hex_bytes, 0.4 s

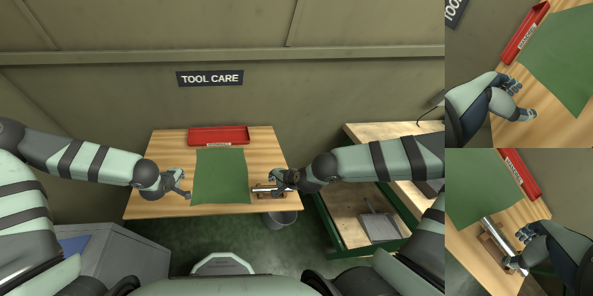R 205 553 270, 1 99 -11, -15 12 98, 47, tips 13 10 105, 18 70 105, 3 70 105, -10 70 102. L -168 554 278, 0 100 1, -3 1 -100, 52, tips 13 -7 105, 18 -72 106, 4 -71 105, -10 -72 102. Base. Camera 626, 0 77 64, 100 0 0

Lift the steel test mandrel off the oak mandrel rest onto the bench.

7FE8248837E37FF81D7867FE8388008017D07FE8007CA7FF8017DC8008008008008008008005A0800800800800800800800800800800800800800800800
